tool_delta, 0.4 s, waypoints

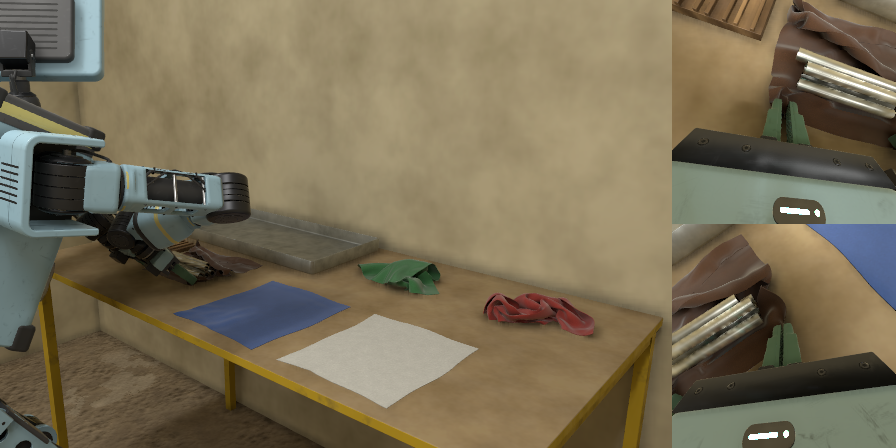R -364 550 1517, 63 70 33, 46 1 -89, 2. L -502 550 1632, 41 71 58, 81 0 -58, 9. Base. Camera 1366, 0 26 97, 100 -1 0

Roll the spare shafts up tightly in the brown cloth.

R501503493502497497498 L499499492500497501495
